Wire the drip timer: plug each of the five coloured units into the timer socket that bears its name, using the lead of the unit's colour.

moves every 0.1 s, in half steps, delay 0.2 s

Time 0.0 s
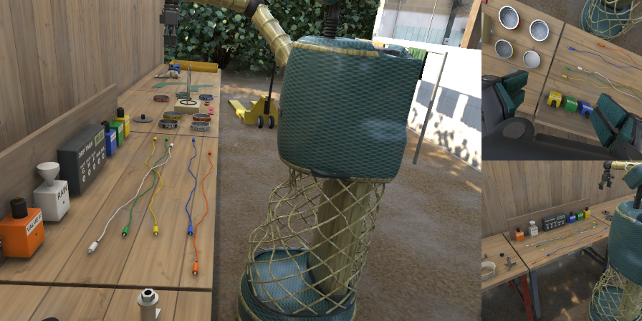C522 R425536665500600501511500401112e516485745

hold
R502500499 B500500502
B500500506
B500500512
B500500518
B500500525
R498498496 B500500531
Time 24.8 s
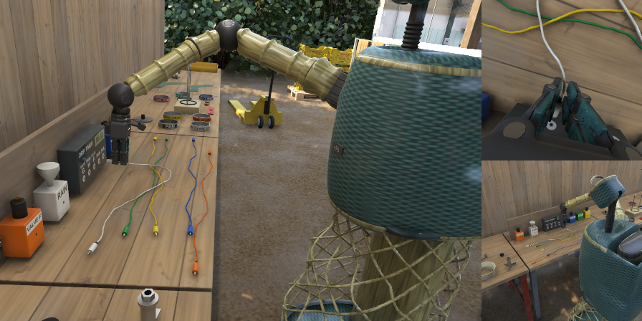C522 R400628551496600500506500400013e490517616

R487498498
R489498497501498502500
R490498498
R490500498
R488500499
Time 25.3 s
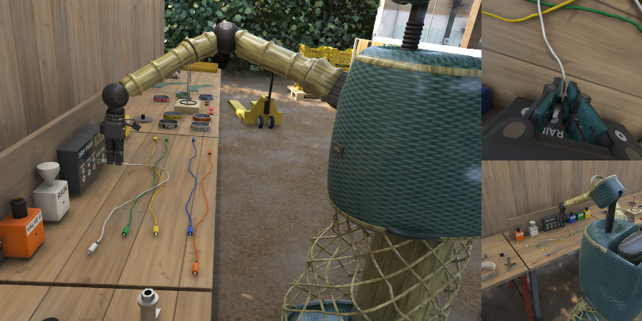C522 R396628551496600500507501400013e488519614

R488498499
R486500498
R484500499
R484500499499500503500
R486498498
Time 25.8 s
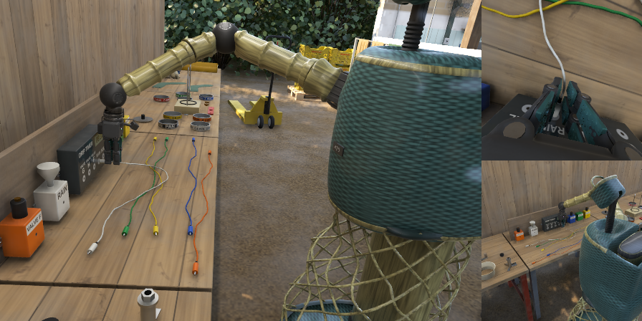C522 R394628551496600500507501400013e487520613

hold
hold
R491498500
R497498499
R500498500
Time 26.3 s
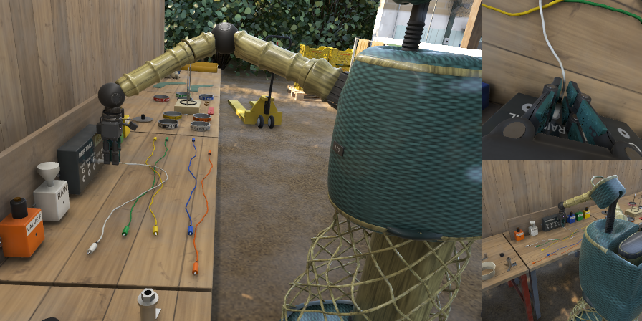C522 R394628551497600500507500400013e487520612

R504498498
hold
R504496498
hold
R504496500
R502498499
hold
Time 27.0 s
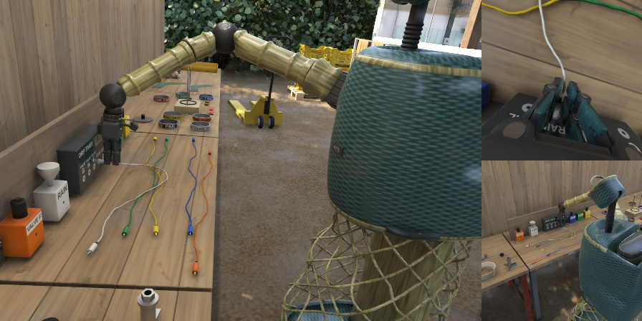C522 R394629551495600500507500400013e487519613

hold
hold
R502498499
hold
hold
hold
R502498499500500500512
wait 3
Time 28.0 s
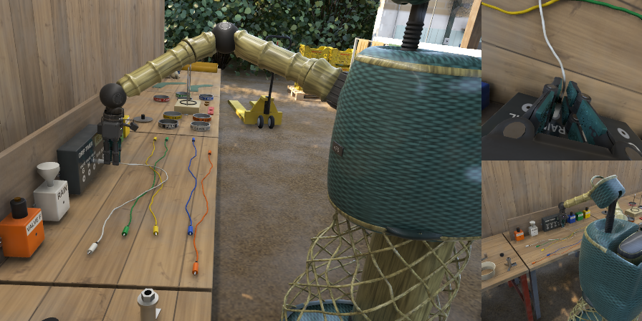C522 R394629551495600500507500400019e487519613

hold
R506492499
R515478499
R528460490
R540448477500500500524
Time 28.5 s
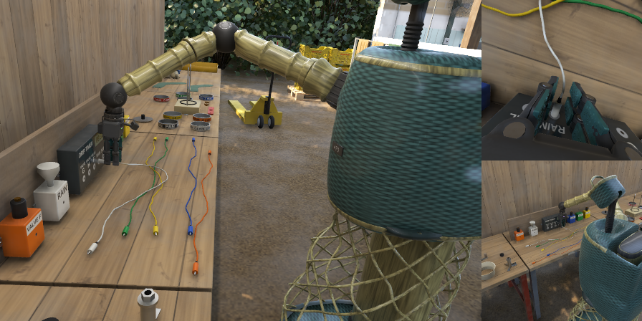C522 R395627551495600500507500400025e488517614

R541450454500496500500e513470502
R536462430499488498529e499478485
R528478407501476497500e485482463
R522492391502464499500e472494447
R520504386502454499500e467506441
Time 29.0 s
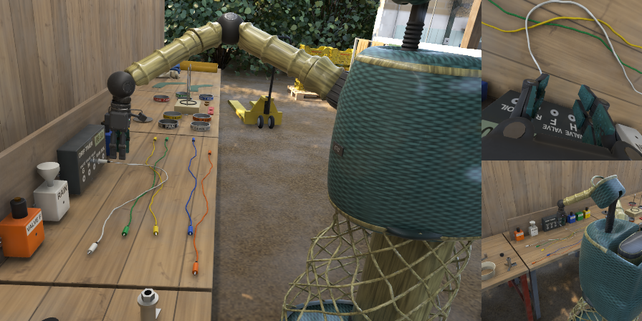C522 R405616536495600499517500401056e490510612

R516504388500448500500e469506440
R515506391499444498500e468512438
R515504391500444500500e469512437
R515506391500446500500e470514434
R517504390500444500500e471518432
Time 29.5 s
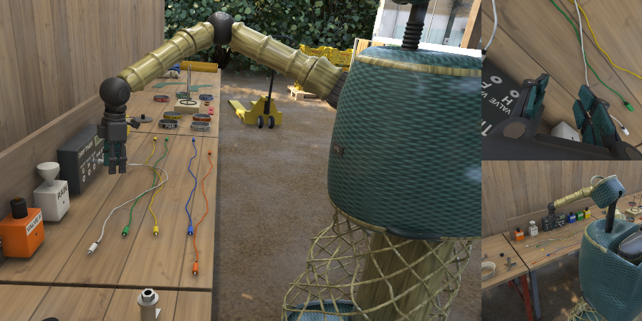C522 R410617508497600498557500418056e483511598

R518506391500444500500
R515504391500446500500
R514506389500446500500e476524424
R515506391500446500500e479528425
R515512391498452501500e482526422
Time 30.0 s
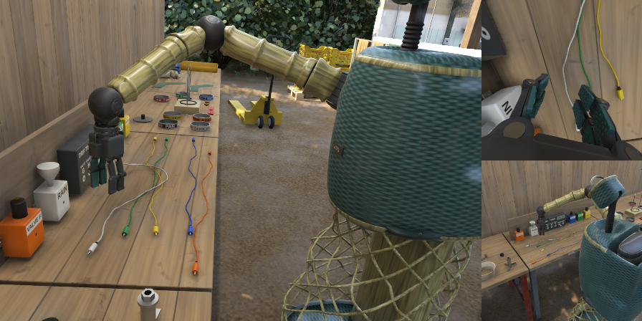C522 R415619475499600497593500463056e474517573

R515514391498462501500e484524413
R515522404500476500500e488526421
R512528419500488500500e491528430
R506530447498494501500
R503526471498498501500
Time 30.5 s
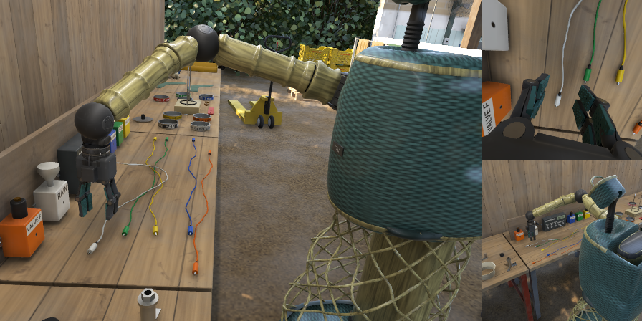C522 R419624447500600497600499493056e470524551

R503522489
R501514497
R500508500
hold
hold
